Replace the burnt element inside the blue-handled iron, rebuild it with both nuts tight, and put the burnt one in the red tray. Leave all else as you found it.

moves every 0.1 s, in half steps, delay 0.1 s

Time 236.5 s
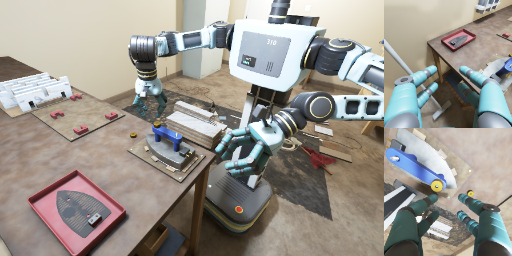C534 R467586400500599512400500498036t518474631i519526631m481525631r481475631e473542470 L525579333421557477472500596039t519528631i519472631m481472631r481528631e645541350

R428518537500374500500
R432528532500374500500
R437542525500372500500
R442552522501372502500
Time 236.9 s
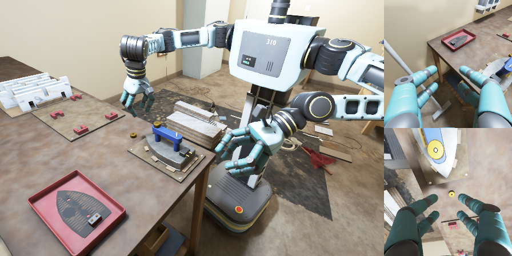C534 R453588406492599508428500431036t518474631i519526631m481525631r481475631e470541478 L525579333421557477472500596039t519528631i519472631m481472631r481528631e645541350

R447564518501374502500
R454572515498378501500
R465578510498392501500e500522520
R477578506498410501500e502522513
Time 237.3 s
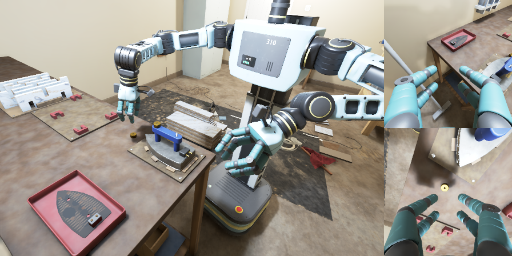C534 R443597409488599501494500400036t518474631i519526631m481525631r481475631e469544484 L525579333421557477472500596039t519528631i519472631m481472631r481528631e645541350

R490568503500434500500
R496550501500454500500
R498530501500474500500
hold
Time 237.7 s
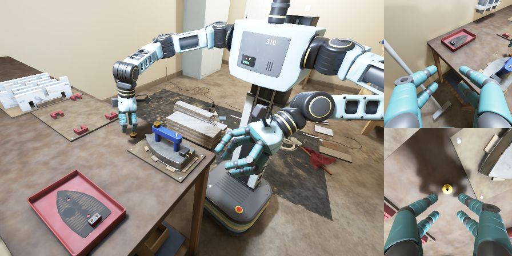C534 R439611410490599495547500412036t518474631i519526631m481525631r481475631e469548485 L525579333421558477472500596039t519528631i519472631m481472631r481528631e645541350

hold
hold
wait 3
R503498500
hold
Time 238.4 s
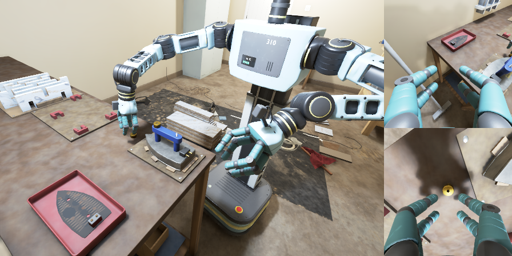C534 R439613410490599494551500414036t518474631i519526631m481525631r481475631e470549485 L525579333421558477472500596039t519528631i519472631m481472631r481528631e645541350

hold
hold
R501506502t500501500i500498499m500499500r500501500
R501514502i500499499m500500501r500500501
R502526503i500499500
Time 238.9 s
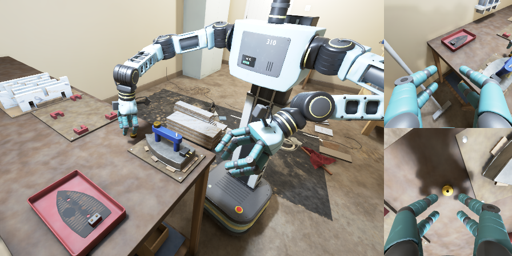C534 R439614410490599494551500414035t518475631i519526631m481525631r481475631e470549485 L525579333421557477472500596039t519528631i519472631m481472631r481528631e645541350

R502534503498500501500
R502532503
R501526502
hold
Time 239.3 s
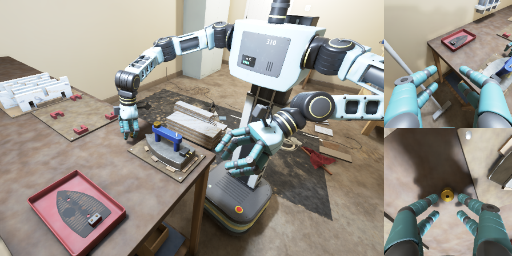C534 R439619410490599493551500414034t518475631i519525631m481525632r481475632e470551485 L525579333421558477472500596039t519528631i519472631m481472631r481528631e645541350

R501506502r500500499
hold
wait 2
R500498503t500504500i500495500m500494499r500504500
R500498503501500502500
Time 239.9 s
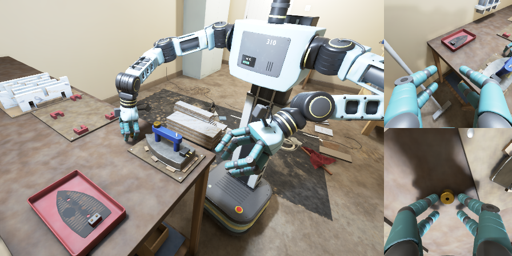C534 R439621410490599493551500414034t518475631i519525631m481525632r481475631e470552485 L525579333421558477472500596039t519528631i519472631m481472631r481528631e645541350

Rt500504500i500495500m500494500r500504500
Rt500503500i500497500r500504500
Rt500509497i500485495m500485495r500514496
Rt500521491i500467484m500469484r500531485
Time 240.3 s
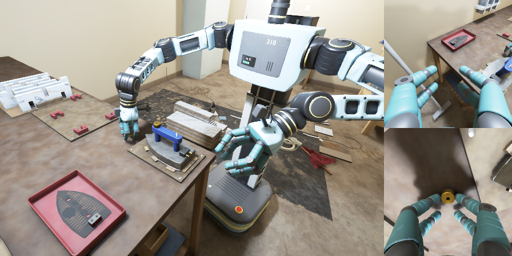C534 R439620410489599494551500414025t518480631i519520631m481520631r481479631e470552485 L525579333421558477472500596039t519528631i519472631m481472631r481528631e645541350

Rt500526487i500461476m500464477r500536478
Rt500521491i500468483m500481489r500520489
R502488503t500516494i500474488m500489495r500511495
R502472503500498500500t500512496i500480492m500495498r500505498
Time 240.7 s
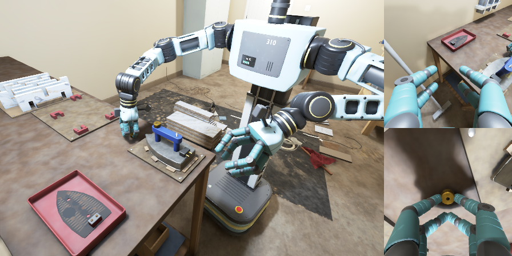C534 R439621410489599494551500414019t518483630i519517631m481504625r481494626e470552485 L525579333421558477472500596039t519528631i519472631m481472631r481528631e645541350

R506444498500482500500t500509498i500485495m500499500r500501500
R511420495500460500500t500507499i500489496m500502501r500498501
R521400488500424500500t500505499i500491497m500504502r500496502
R533392481502396499500t500504499i500493498m500506502r500495502e492454499
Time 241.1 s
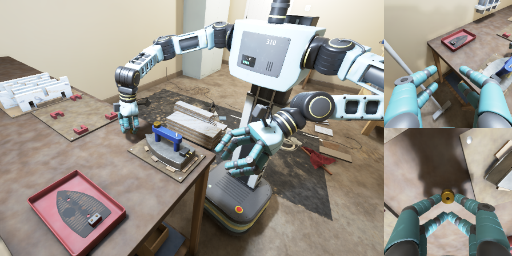C534 R440613409489599493559500419020t518482631i519518631m481506627r481492627e469549486 L525579333421558477472500596039t519528631i519472631m481472631r481528631e645541350

R554396469502376499500t500503499i500495498m500506502r500494502
R576408455502370499500i500495499m500505502r500495502
R601426442502370499500t500502500i500496499m500504502r500496502
R620440434500374500500m500503501r500497501
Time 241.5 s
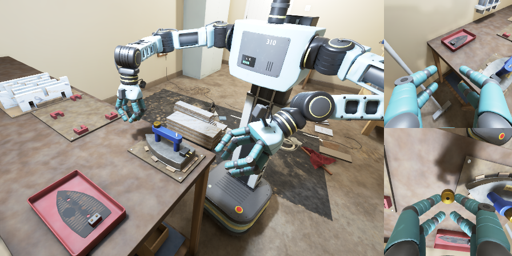C534 R448595404496599488596501473021t518481631i519519631m481512629r481486629e468542485 L525579333421558477472500596039t519528631i519472631m481472631r481528631e645542350

R629452430500378500500i500496499m500503501r500497501
R630460431499382498500i500497499e523482422
R622472440500392497500
R609486449502402499500
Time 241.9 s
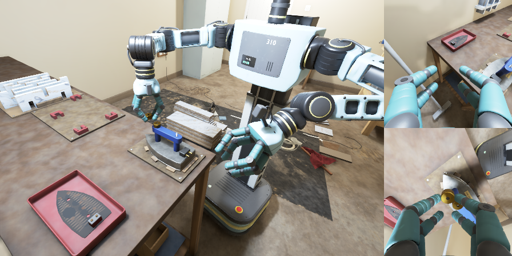C534 R466587394503599489593501537022t518481631i519519631m481515630r481484631e471539475 L525579333421558477472500596039t519528631i519472631m481472631r481528631e645542350

R594498460500416500500m500501500r500499500
R584506467499424498500
R579508470499428498500
R578510471499430498500
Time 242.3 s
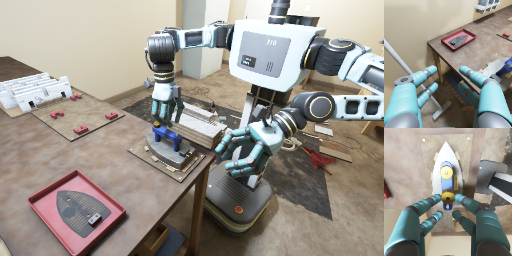C534 R485585385509599494557500582022t518481631i519519631m481516631r481482631e476538464 L525579333421558477472500596039t519528631i519472631m481472631r481528631e645542350

R566508475500440500500
R550506481500454500500
R530502491500474500500
hold
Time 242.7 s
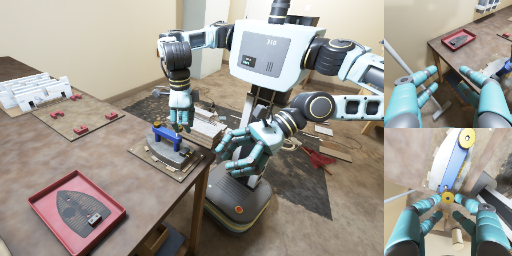C534 R497587380512599498521499598022t518481631i519519631m481516631r481482631e481539456 L525579333421558477472500596039t519528631i519472631m481472631r481528631e645542350

Ri500497499
R500498503497500500500
hold
hold
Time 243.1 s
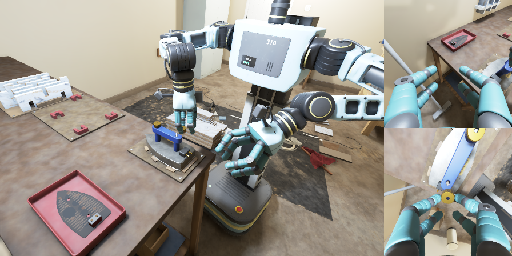C534 R500587379512599499513500599022t518481631i519519631m481516631r481482631e482539455 L525579333421557477472500596039t519528631i519472631m481472631r481528631e645542350

R495500503500500500500
R487502507
R479504508
R476504507
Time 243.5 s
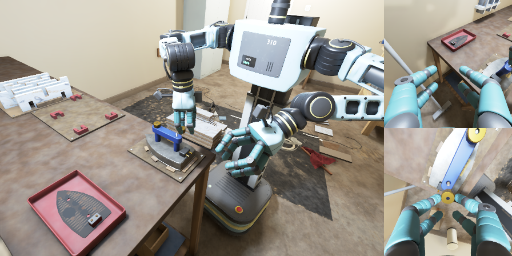C534 R500587379512599498513500599022t518481631i519519631m481516631r481482631e482540455 L525579333421557477472500596039t519528631i519472631m481472631r481528631e645542350

R479506505
R488510504e500500500
R497512502e502500499
R500514503e502502499
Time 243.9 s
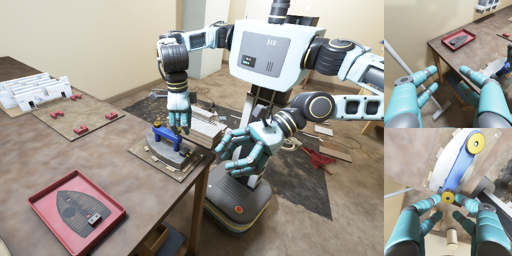C534 R496589379512599498513500599022t518481631i519519631m481516631r481482631e481540456 L525579333421557477472500596039t519528631i519472631m481472631r481528631e645542350

R501512504e502506499
R501510504e500502500
R501506504e500500500
Re502502496
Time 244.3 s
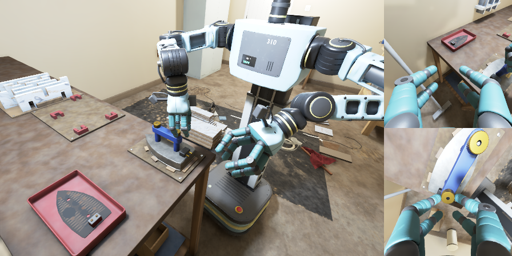C534 R496591379512599499513500599022t518481631i519519631m481516631r481482631e481540456 L525579333421557477472500596039t519528631i519472631m481472631r481528631e645541350

hold
hold
hold
R500500500500516500500t501503499i500495499m500498499r500502499
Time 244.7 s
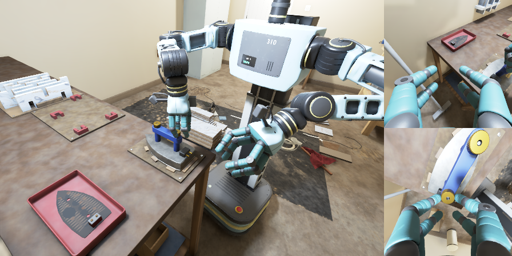C534 R496591379512599499513500599022t518481631i519519631m481516631r481482631e481541456 L525579333421557477472500596039t519528631i519472631m481472631r481528631e645541350

R498500497500538500500t501509497i500486496m500490497r500510497
R495500493500576500500t500515494i500477491m500481492r500520492
R492500489500610500500t500519492i500470486m500476488r500524488e496498505
R489500488500632500500t500516493i500474488m500486493r500514493
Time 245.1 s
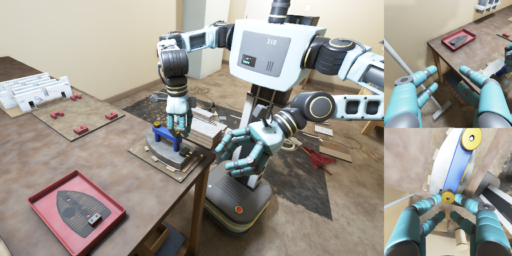C534 R495591379511599497526500597020t519482631i519519631m481511629r481487629e481541457 L525579333421557477472500596039t519528631i519472631m481472631r481528631e645541350

R485498489498642501500t500512496i500481492m500495498r500505498
R483498493498644501500t500508498i500485495m500499500r500501500
R480498497498644501500t500506498i500488496m500502501r500498501
R480500500497644500500t500505498i500491497m500504501r500496501
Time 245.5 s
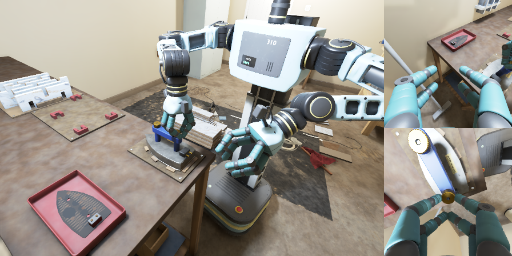C534 R493591376505599490591500542020t518482631i519518631m481505627r481493627e480541458 L525579333421558477472500596039t519528631i519472631m481472631r481528631e645542350

R479500505499642498500t500504499i500493498m500505502r500495502e502498496
R480500510500642500500t500503499i500494498m500506502r500494502e504494495
R482500513500642500500t500506498i500490497m500501500r500499500
R484500516498644501500t500508497i500486495m500495498r500505498
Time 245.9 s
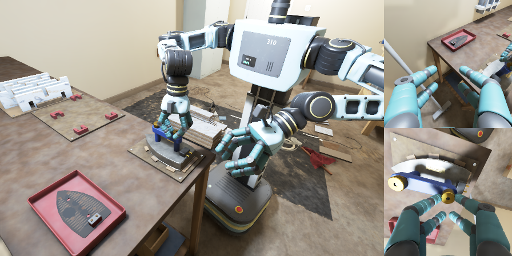C534 R489591376495599489592500460021t518482631i519519631m481510629r481488629e480541458 L525578333421557477472500596039t519528631i519472631m481472631r481528631e645541350

R488498518498644501500t500511496i500482493m500490496r500510496
R492498520500644500500t500513496i500479492m500489495r500511495
R496500522500644500500t500512496i500480492m500493497r500507497e511504487
R501500522500644500500t500511496i500483493m500497498r500504498e511502487
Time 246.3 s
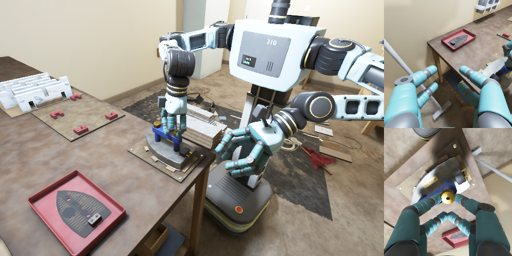C534 R487591378488599496530500404020t518482631i519518631m481505627r481493627e481542456 L525579333421557477472500596039t519528631i519472631m481472631r481528631e645541350

R504500522498642501500t500509497i500486495m500499500r500501500e509506489
R508500521500642500500t500507498i500488496m500501501r500499501e511510487
R511500519500642500500i500489497m500502501r500498501e510512490
R516500516500644500500t500507498i500490497r500498500e510512490
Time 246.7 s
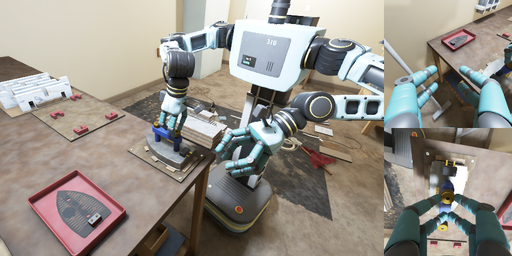C534 R487591382490599506448500415020t518482631i519518631m481506628r481492628e483543455 L525579333421557477472500596039t519528631i519472631m481472631r481528631e645542350

R519500513501644502500t501506498i500491497m500503500r500497500e510514493
R519500509501644502500i500492498m500503501r500497501e510518493
R521500505500644500500i500491497m500501500r500499500e507518495
R520500500498644501500t500509497i500486495m500496498r500504498e504520499
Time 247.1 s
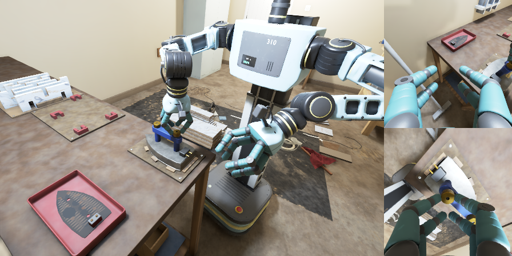C534 R490591384497599512404500473020t518482631i519518631m481509628r481490628e484545453 L525579333421557477472500596039t519528631i519472631m481472631r481528631e645541350

R519500496498644501500t500513496i500481493m500491496r500509496e503518500
R516500491500642500500t500513495i500480492m500490496r500510496e503514500
R515500490500634500500m500493497r500507497
R509500491500596500500t500511496i500483493m500497498r500503498
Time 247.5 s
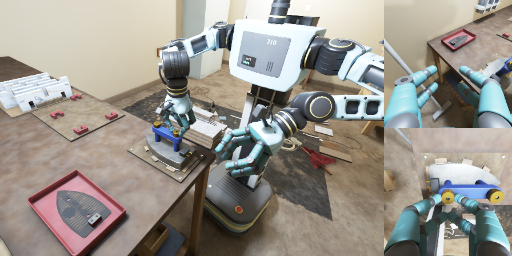C534 R494592383507599509423500564020t519482631i519518631m481505627r481493627e484548454 L525579333421557477472500596039t519528631i519472631m481472631r481528631e645541350

Rt500509497i500485494m500499499r500501499
Rt500508498i500486495m500499500r500501500
R500500503500504500500r500501500
Rt500509497i500484494m500498499
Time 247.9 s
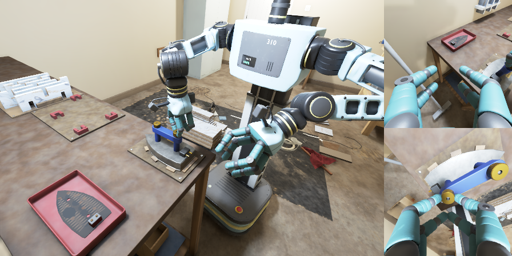C534 R495592382511599506456500590020t518482631i519518631m481506627r481492627e484550454 L525579333421557477472500596039t519528631i519472631m481472631r481528631e645541350

Rt500508497i500486495m500499500
Rt500506498i500490497m500501500r500501500
R499500506500492500500t500502500i500497499m500501500r500501500
R499500506500482500500t500499500i500501500r500499500
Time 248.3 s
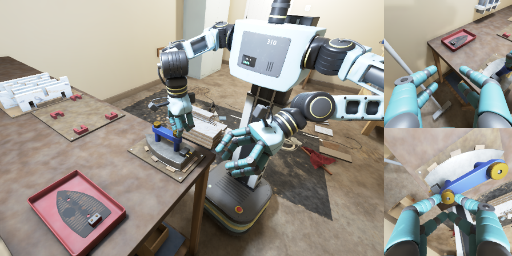C534 R495592382511599506456500590020t518482631i519518631m481507627r481492627e484550454 L525579333421557477472500596039t519528631i519472631m481472631r481528631e645541350

R497500510500458500500t500497500i500503500m500503500r500497500
R494500512499432498500t500495500i500505500m500505500r500494500
R489498513499402498500t500494500i500506500m500512502r500489502
R487498512500380500500t500497500i500503500m500512503r500489503
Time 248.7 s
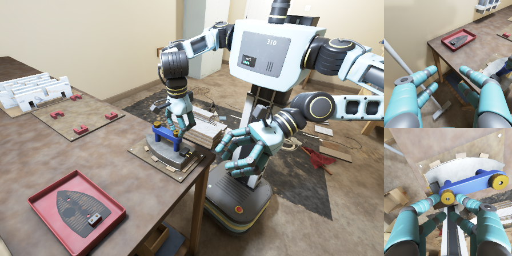C534 R494592383509599508433500574029t518478631i519522631m481510627r481488628e484549454 L525579333421557477472500596039t519528631i519472631m481472631r481528631e645541350

R484498512500368500500m500511503r500491503
R483498510500364500500r500494502e497476495
R481498504500362500500m500504501r500496501
R481498501500362500500
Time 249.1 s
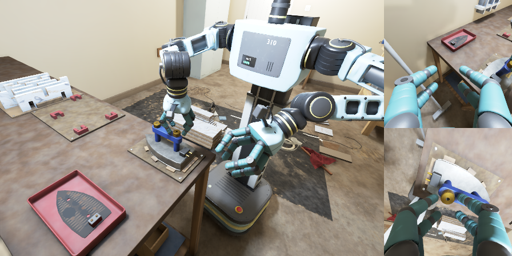C534 R491592384501599512400500506033t518475631i519525631m481522631r481478631e484547454 L525579333421557477472500596039t519528631i519472631m481472631r481528631e645541350

R482498496500362500500
R484500494500362500500
R486498490500362500500m500501500
R489498488500362500500e492484506
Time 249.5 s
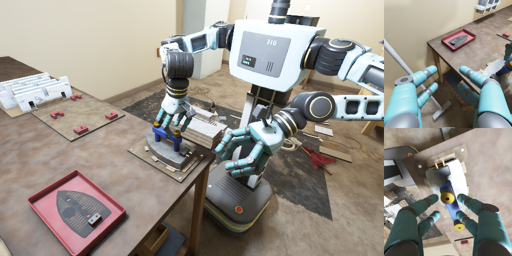C534 R488592383491599509428500431033t518475631i519525631m481523631r481477631e483544454 L525579333421557477472500596039t519528631i519472631m481472631r481528631e645542350

R492498486500362500500e492484506
R496500483500362500500e491484509
R500498483500360500500
R504500485500360500500
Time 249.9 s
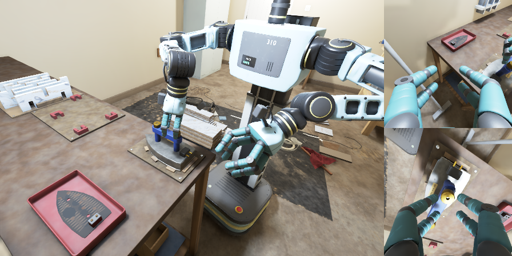C534 R487592380488599500502500400033t518475631i519525631m481524631r481477631e482542456 L525579333421557477472500596039t519528631i519472631m481472631r481528631e645542350

R508498484500362500500
R511498487500362500500
R515498490500362500500
R517500493500362500500
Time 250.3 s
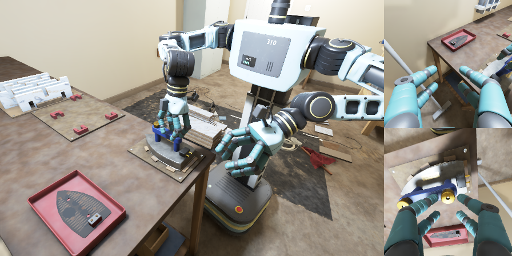C534 R488592376492599491575500434033t518475631i519525631m481524631r481477631e480541457 L525579333421557477472500596039t519528631i519472631m481472631r481528631e645541350

R519500496500362500500e498496501
R520500500500362500500
R519498506500362500500
R519498509500362500500
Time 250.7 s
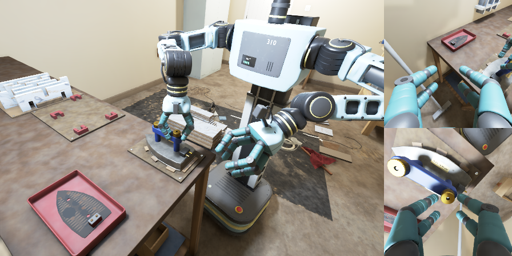C534 R491592375501599488600500510033t518475631i519525631m481524631r481477631e480541458 L525579333421557477472500596039t519528631i519472631m481472631r481528631e645541350

R517498513500362500500
R516498516500362500500
R511500519500360500500e506496491
R510500520500368500500e506492488
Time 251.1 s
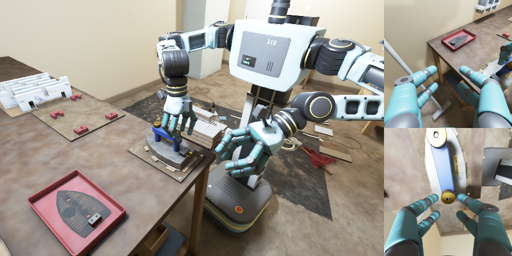C534 R495592377509599493560500580033t518475631i519525631m481524631r481477631e480542457 L525579333421557477472500596039t519528631i519472631m481472631r481528631e645541350

R504498517500406500500
hold
R501498504
hold
